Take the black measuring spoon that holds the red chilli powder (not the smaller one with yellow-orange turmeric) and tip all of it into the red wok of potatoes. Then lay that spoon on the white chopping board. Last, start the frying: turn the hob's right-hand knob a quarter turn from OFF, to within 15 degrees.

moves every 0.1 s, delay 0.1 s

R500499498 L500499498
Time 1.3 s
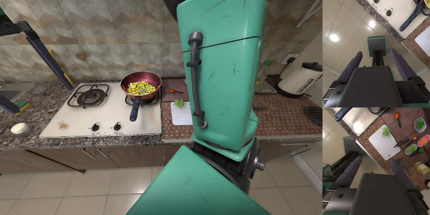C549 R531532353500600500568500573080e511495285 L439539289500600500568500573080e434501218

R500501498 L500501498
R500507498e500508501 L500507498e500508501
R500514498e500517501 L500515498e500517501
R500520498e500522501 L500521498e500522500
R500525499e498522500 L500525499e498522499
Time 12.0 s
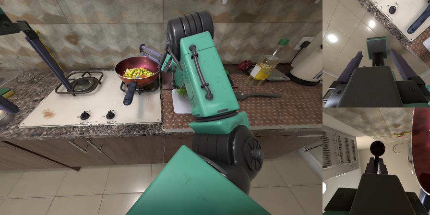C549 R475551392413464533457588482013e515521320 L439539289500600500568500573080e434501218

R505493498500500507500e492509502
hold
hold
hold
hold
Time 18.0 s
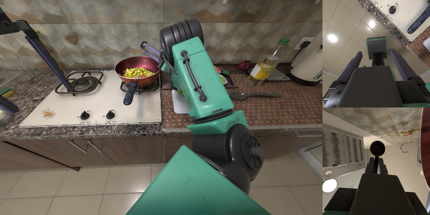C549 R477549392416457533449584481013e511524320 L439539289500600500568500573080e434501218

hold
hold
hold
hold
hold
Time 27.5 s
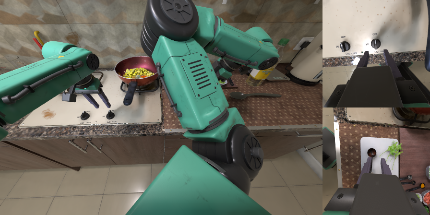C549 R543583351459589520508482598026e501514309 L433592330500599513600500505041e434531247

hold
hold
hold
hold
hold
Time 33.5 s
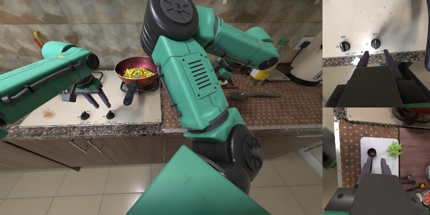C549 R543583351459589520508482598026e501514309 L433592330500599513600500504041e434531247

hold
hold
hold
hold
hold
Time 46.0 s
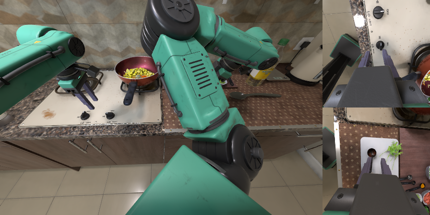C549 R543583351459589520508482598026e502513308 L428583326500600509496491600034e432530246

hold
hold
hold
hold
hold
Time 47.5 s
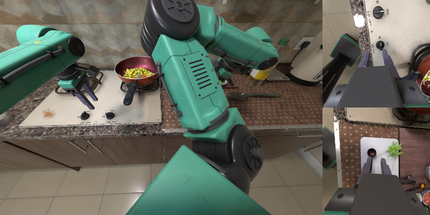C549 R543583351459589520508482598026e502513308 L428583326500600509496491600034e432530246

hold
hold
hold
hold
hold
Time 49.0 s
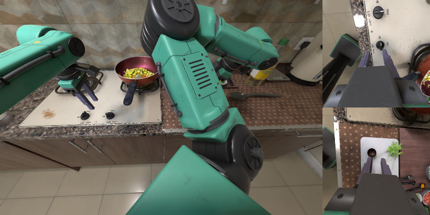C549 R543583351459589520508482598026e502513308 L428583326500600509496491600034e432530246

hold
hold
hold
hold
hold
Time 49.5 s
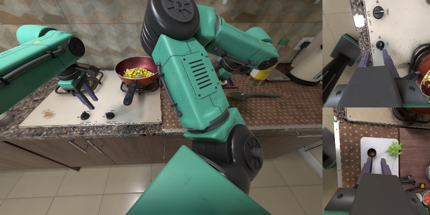C549 R543583351459589520508482598026e502513308 L428583326500600509496491600034e432530246

hold
hold
hold
hold
hold
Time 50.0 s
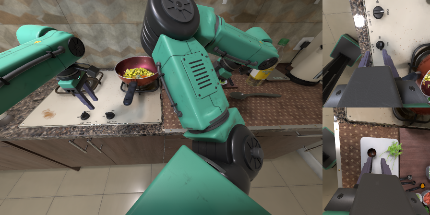C549 R543583351459589520508482598026e502513308 L428583326500600509496491600034e432530246

hold
hold
hold
hold
hold
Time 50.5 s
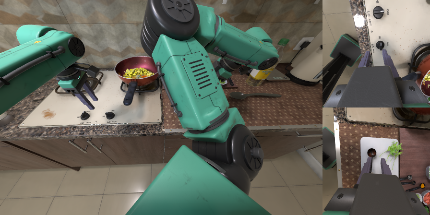C549 R543583351459589520508482598026e502513308 L428583326500600509496491600034e432530246

hold
hold
hold
hold
hold
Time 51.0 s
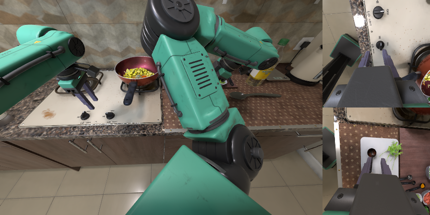C549 R543583351459589520508482598026e502513308 L428583326500600509496491600034e432530246

hold
hold
hold
hold
hold
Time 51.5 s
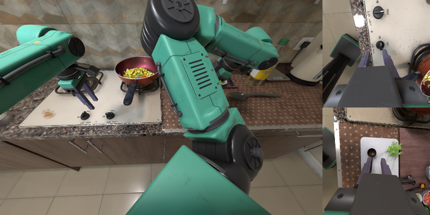C549 R543583351459589520508482598026e502513308 L428583326500600509496491600034e432530246

hold
hold
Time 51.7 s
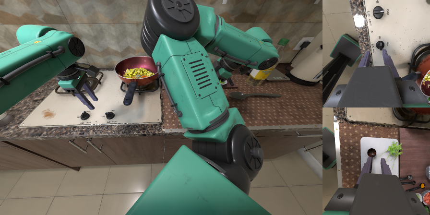C549 R543583351459589520508482598026e502513308 L428583326500600509496491600034e432530246

hold
hold
hold
hold
hold
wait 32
done
